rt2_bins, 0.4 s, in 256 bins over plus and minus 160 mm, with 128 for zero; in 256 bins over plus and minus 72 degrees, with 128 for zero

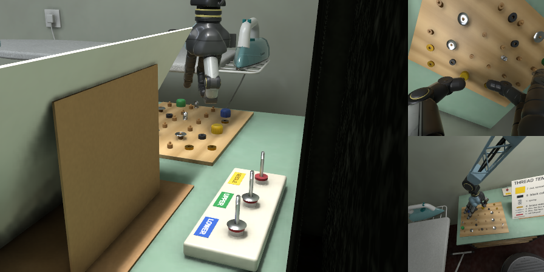R 641 327 843, 0 -1 -100, -39 92 -1, 41, tips 0 -33 158, 30 123 158, 0 31 160, -30 123 159. Camera 843 -566 1077, -21 92 -34, 97 23 2

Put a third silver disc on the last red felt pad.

0 56 179 122 128 128 122 187 128 128 128 128 128 128 128 128 128 128 128 128
